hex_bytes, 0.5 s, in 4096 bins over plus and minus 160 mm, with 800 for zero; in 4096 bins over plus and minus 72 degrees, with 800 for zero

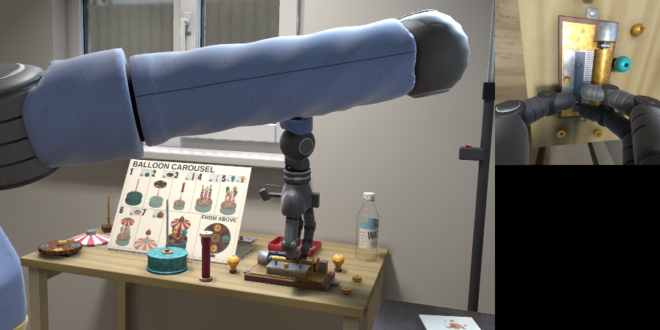R 121 378 1255, 4 99 15, 34 -15 93, 5, tips 0 -15 159, 15 13 160, -15 13 160. Camera 446, 0 14 99, 100 -2 0

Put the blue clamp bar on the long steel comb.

8047E48957F77FA7F0FFF800800800800800800800800800
